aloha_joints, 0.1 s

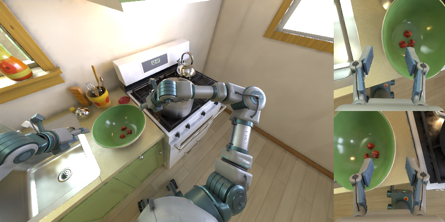R joints 138 49 -104 116 -82 67 -105, 509 -144 221, 54 26 -80, -1 -95 -31, 58. L joints -27 129 56 115 107 -57 65, 510 180 218, 53 -28 -80, -1 -95 32, 57. Torso joints 279. Base. Head -30 50. Camera 116 -38 664, 56 -32 -77, -50 -87 0
[-0.473, 2.259, 0.981, 2.015, 1.869, -0.991, 1.130, 0.60, 2.408, 0.859, -1.817, 2.019, -1.432, 1.169, -1.840, 0.60, 0.279, 0.000, 0.000, 0.000, -0.520, 0.872]

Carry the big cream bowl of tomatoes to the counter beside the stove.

[-0.448, 2.257, 1.010, 1.992, 1.916, -1.043, 1.107, 0.60, 2.441, 0.857, -1.794, 1.998, -1.382, 1.210, -1.860, 0.60, 0.279, 0.000, 0.000, 0.000, -0.519, 0.872]
